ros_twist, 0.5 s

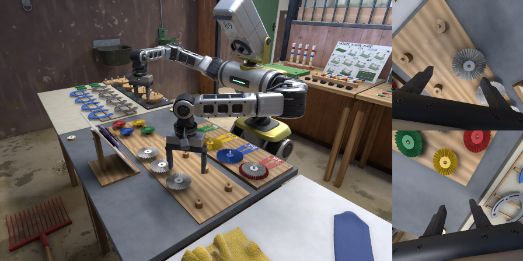R 401 -381 120, 0 0 -100, 64 -77 0, 48. L 530 192 79, -1 1 -100, 63 -77 -1, 98. Base. Camera 893 721 537, -54 -71 -45, -80 60 0

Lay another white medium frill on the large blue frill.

right_twist: {linear: {x: 0.000, y: 0.000, z: 0.000}, angular: {x: 0.00, y: 0.00, z: 0.00}}
right_gripper: {position: 0.048}
left_twist: {linear: {x: 0.042, y: -0.018, z: -0.019}, angular: {x: 0.00, y: 0.00, z: 0.01}}
left_gripper: {position: 0.098}
cmd_vel: {linear: {x: 0.000, y: 0.000}, angular: {z: 0.000}}
